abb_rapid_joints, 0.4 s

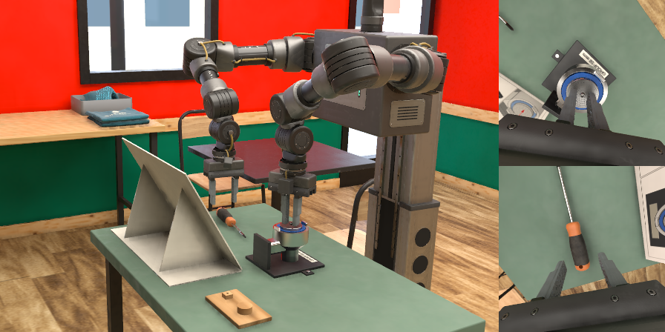R joints 91 16 -119 108 -62 -8 -87, 446 -133 68, 0 0 -100, 100 -6 0, 56. L joints 99 29 -123 122 -61 -8 -148, 421 218 113, 0 0 -100, -54 84 0, 18. Torso joints 840. Base. Camera 1201 1531 642, -44 -86 -25, -90 44 2
T_ROB_R: MoveAbsJ [90.7,16.2,-118.9,108.3,-62.2,-8.1,-86.9], vmax, fine, tool0;
T_ROB_R: g_MoveTo 55.5;
T_ROB_L: MoveAbsJ [99.4,28.7,-123.5,122.4,-61.2,-7.9,-148.2], vmax, fine, tool0;
T_ROB_L: g_MoveTo 18.4;
Set_torso [839.7];
Set_base [0.0,0.0,0.0];

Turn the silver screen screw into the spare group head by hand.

T_ROB_R: MoveAbsJ [90.6,16.2,-119.0,108.2,-62.1,-8.2,-87.0], vmax, fine, tool0;
T_ROB_L: MoveAbsJ [97.7,29.5,-120.8,122.1,-63.5,-8.0,-92.6], vmax, fine, tool0;
Set_torso [840.6];
